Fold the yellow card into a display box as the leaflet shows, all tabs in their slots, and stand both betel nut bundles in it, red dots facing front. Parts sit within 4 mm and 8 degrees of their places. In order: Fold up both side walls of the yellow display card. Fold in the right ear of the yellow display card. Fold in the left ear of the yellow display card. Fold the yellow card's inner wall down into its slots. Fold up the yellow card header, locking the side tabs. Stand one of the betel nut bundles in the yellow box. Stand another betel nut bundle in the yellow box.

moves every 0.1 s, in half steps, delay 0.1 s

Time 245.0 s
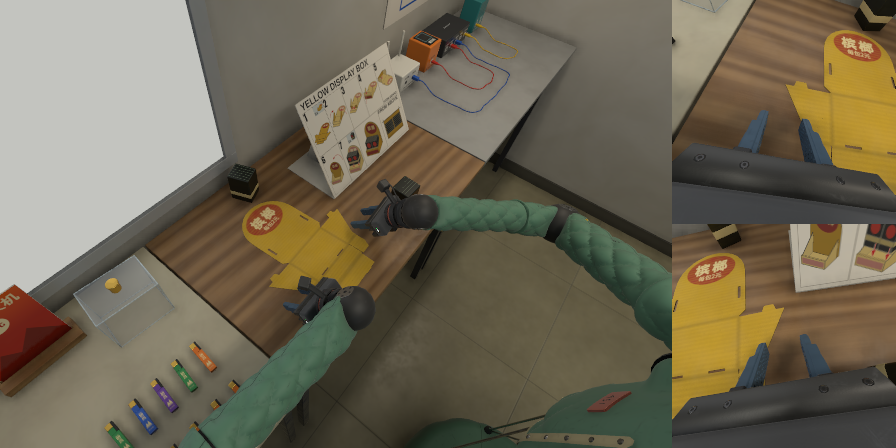C554 R527720415441570540554498584045e677718416 L485719353440569540558503582044e444664230

R501510496 L506510500
R501510496 L504508501
R502504499 L503502501
R502502499500498500500 L503500501
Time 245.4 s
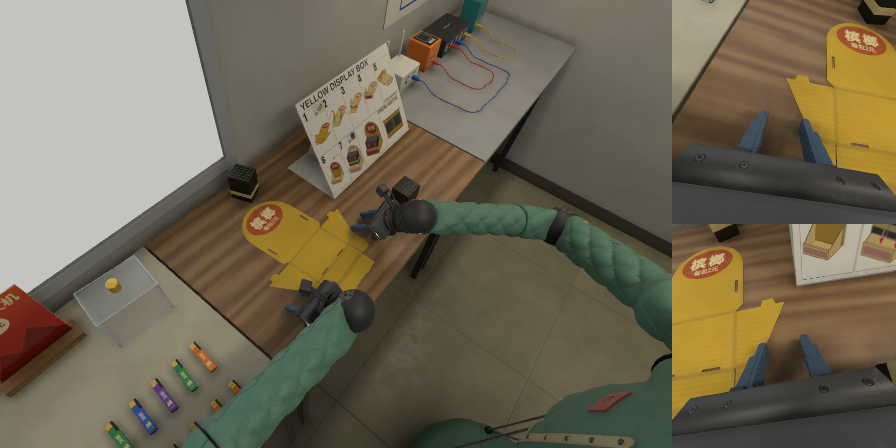C554 R527722415440569540554498584044e678720415 L485722353440569540558503582044e445666231

hold
hold
R499500496 L506500505
R498500492 L509498508
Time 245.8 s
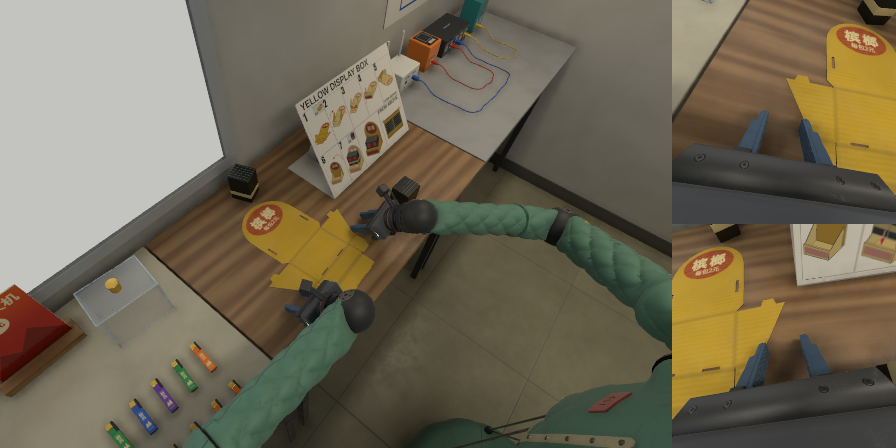C554 R526722415440569540553498585044e678720415 L486722353440569540558503582043e445666231

R498496492 L509496508
R499492496 L506490505
R498484494 L506484505
R500480492 L506478505
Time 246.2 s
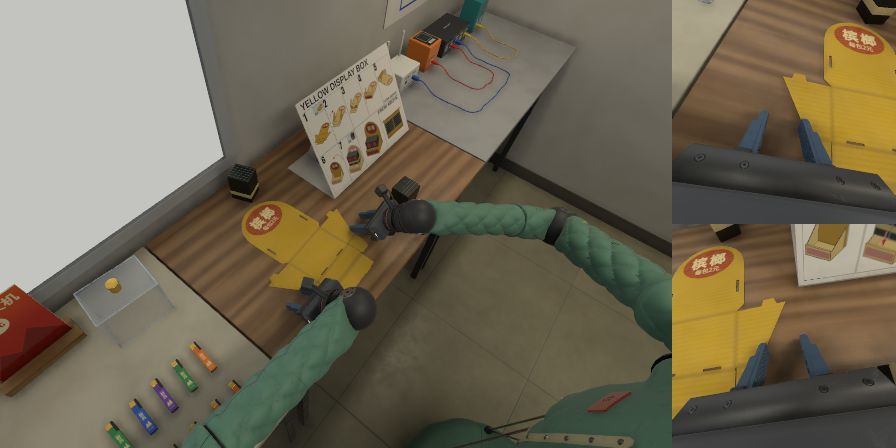C554 R526721414440570540554497584044e677720415 L486721354440569540558503582043e445666233

R499480490 L508480504502500499500
R500484494 L508484504
R504490501 L501490497
R506496506 L496496493
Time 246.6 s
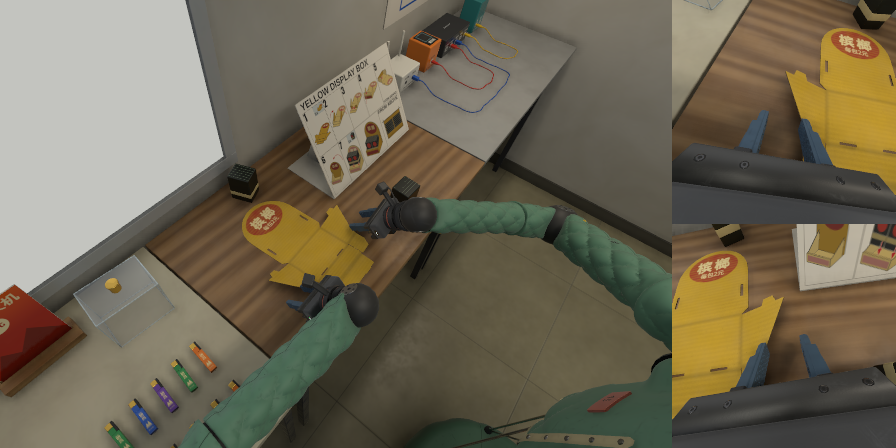C554 R526718414440570540553497584044e676718416 L487718355439569540557503582043e445665233

R506506506 L498506492e500500494
R506514505 L501514496
R504514501 L502514499
R502510499 L502508499
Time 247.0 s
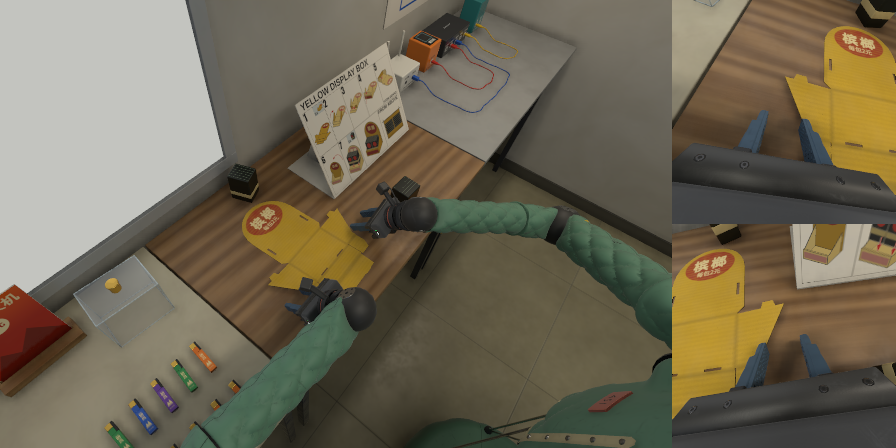C554 R527721415440570540553497585045e678718415 L486721353440569540557502582044e445665231

L502502499
hold
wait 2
R501500497 L500498500
R500502494500502500500 L496502499500502500500
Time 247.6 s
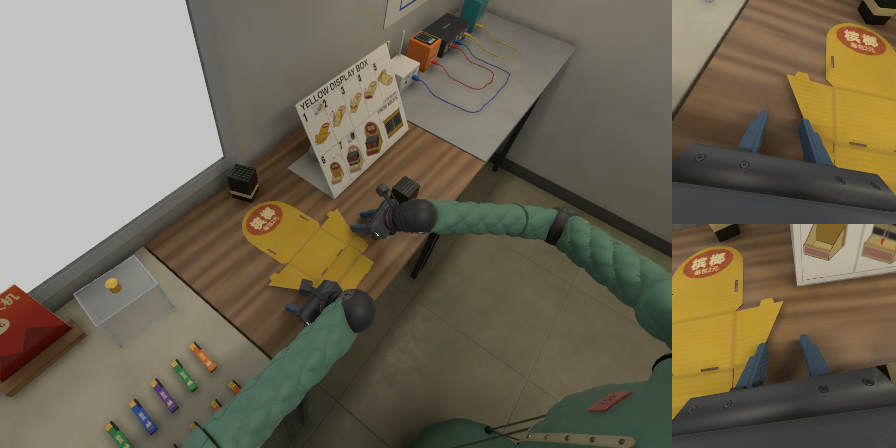C554 R526722415440570540553498585045e678719415 L486722353440569540557502582044e445666231

R497502490 L499500503
R495500489 L502498506
R495496491 L504494507
R498492492 L504490505
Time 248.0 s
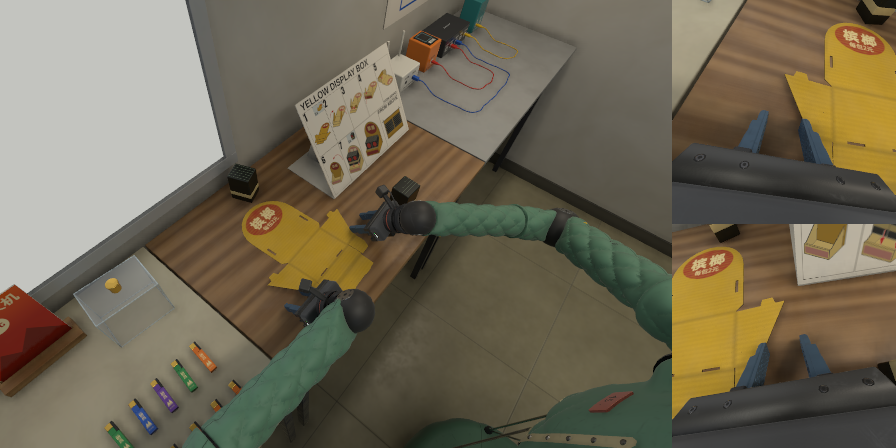C554 R526722414441569541554497584044e677720414 L485722354440569541558502581043e445666231

R498486492 L506484505
R499480490 L508480504
R499480490 L508480504
R498486494 L508484504
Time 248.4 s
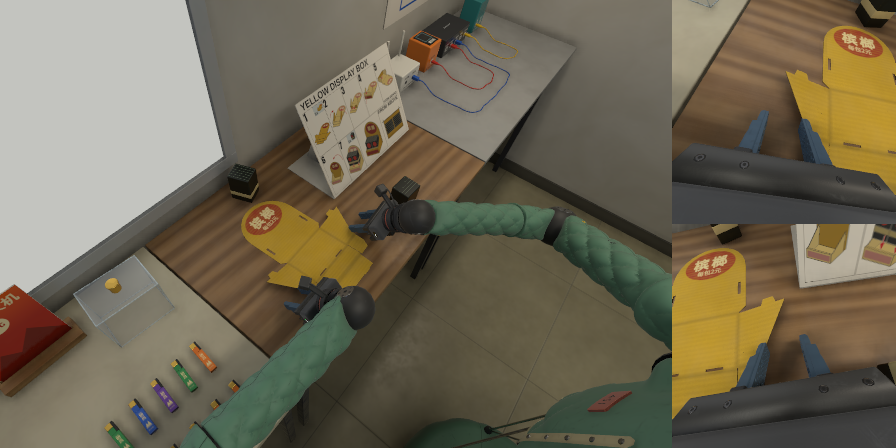C554 R526720413441570541554497584044e676719415 L485720354440569540558503582043e445665232

R503492501 L501490497
R506498506 L498496492
R506506506 L498506492
R506514505e506502500 L501514496
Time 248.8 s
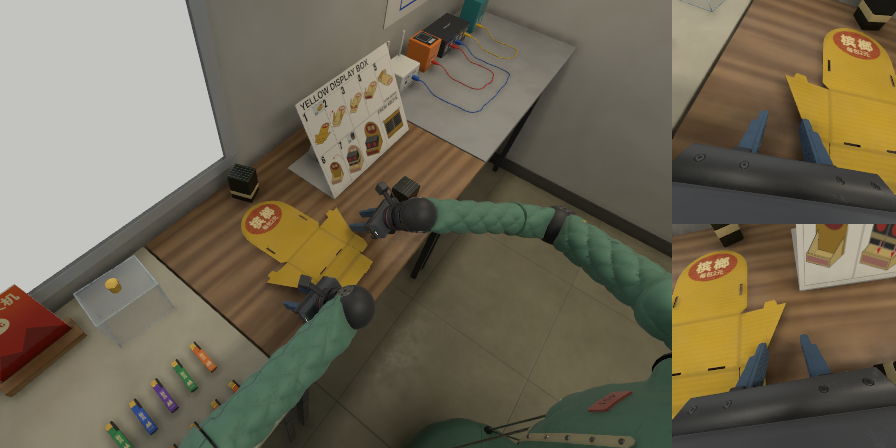C554 R526719414441570540554497584045e676719415 L485718354440569541558503581044e444665231

R504514501 L502514499e500502506
R502508499 L503508501e501500510
hold
L504498499
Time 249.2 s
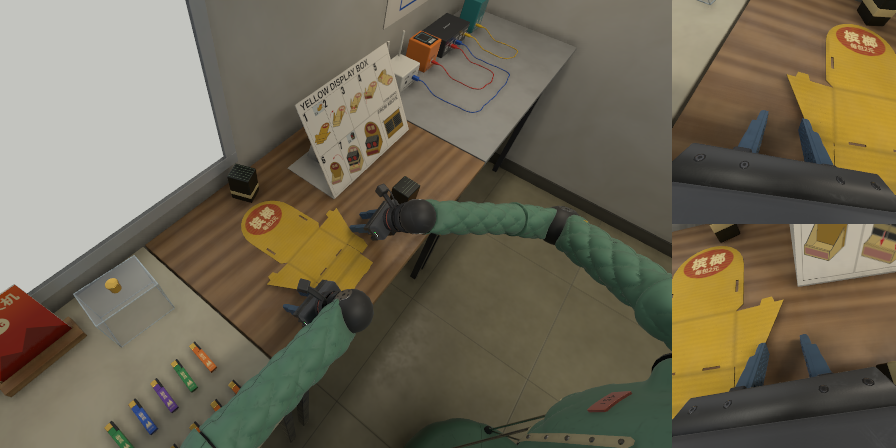C554 R526722414440570540554498584045e677719415 L485722353440569541558502581044e445665230

hold
hold
R502500499 L500500500
R499504498 L498502501
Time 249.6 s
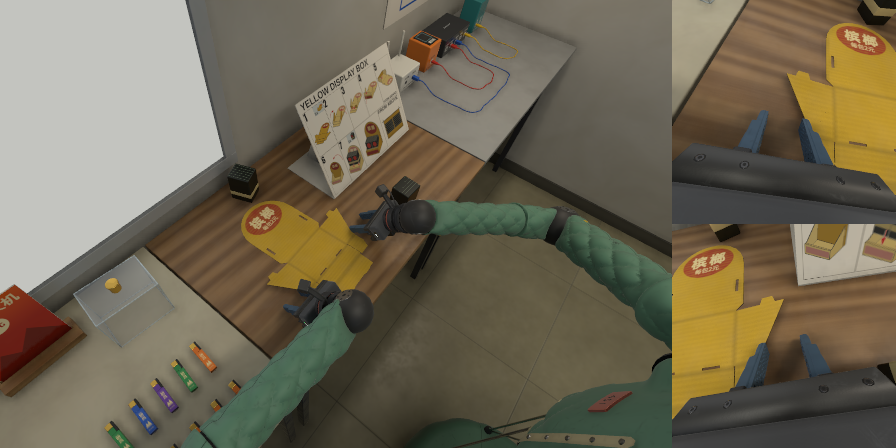C554 R526722414440570540554498584045e677719415 L485722353440569541558502581044e445665230

R498502494 L501500504
R496500493500502500500 L502498508
R496496493 L504494507
R496492493 L504490505
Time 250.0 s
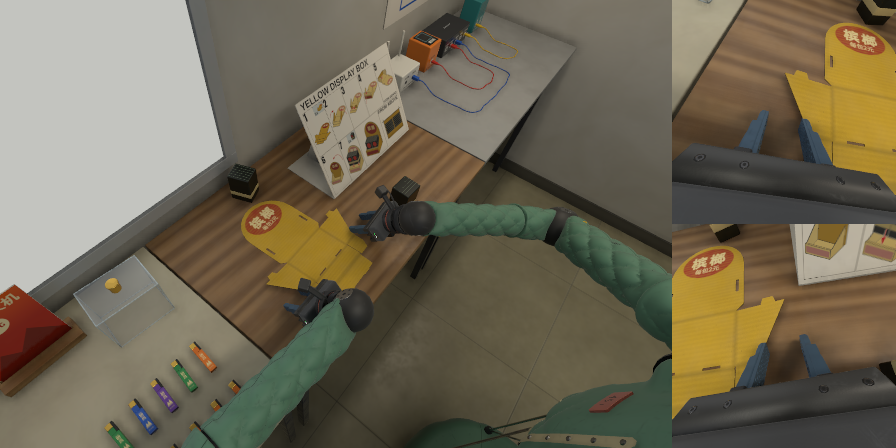C554 R526722414441569541555497584044e677719415 L485722354440569541558502581043e445666231

R498484492 L506484505500502500500
R499480490 L508480504
R499480490 L508480504
R498486494 L507486502
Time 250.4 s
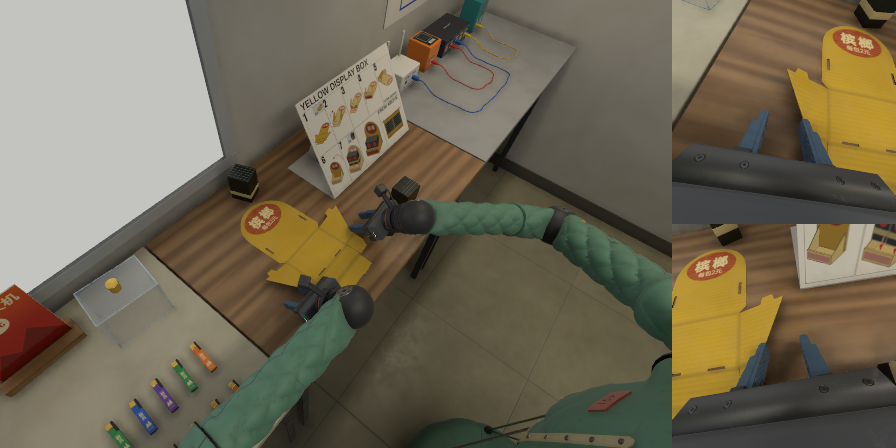C554 R525719413441569541555497583044e675719415 L485719355440569541558503581043e445665231

R503492501 L501492497
R506496506 L497498490
R508506506 L498506492
R506514505 L501514496
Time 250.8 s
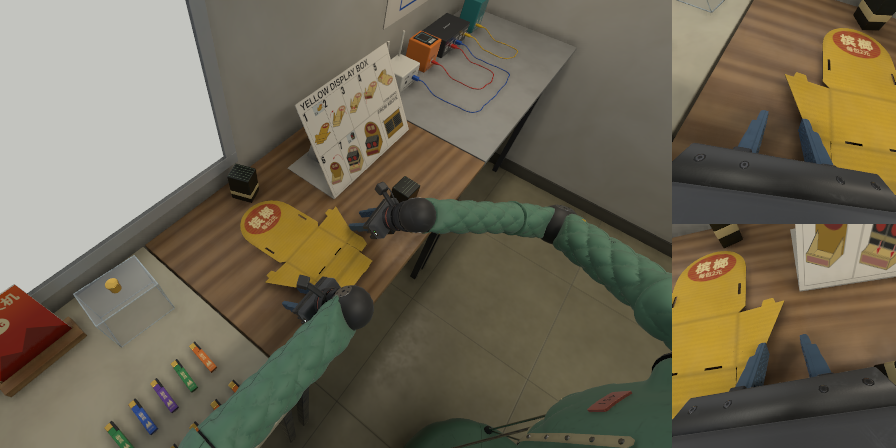C554 R526719414441569541555497584045e675718416 L484719354440569541559503581044e444664230

R503514501 L502514499
R502508499 L502508499
L504502499
R502500499
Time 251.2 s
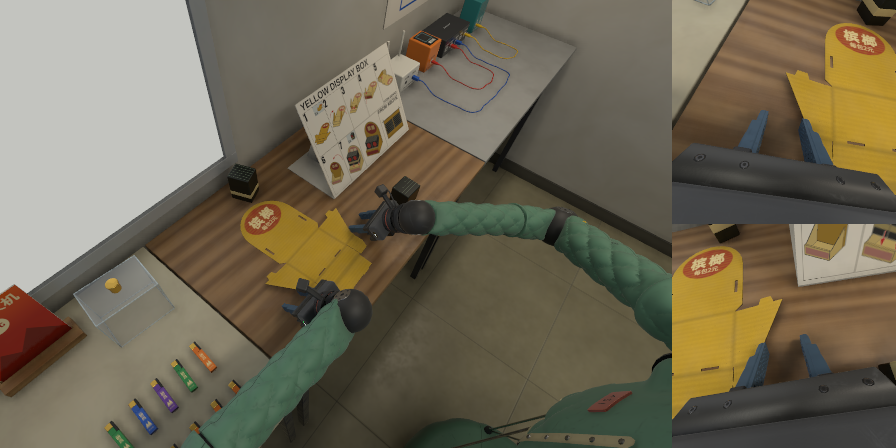C554 R526722414441569541555497584045e677719415 L484722353441569541559502581044e445666230

hold
L502498499
hold
hold
R499498496 L499496503
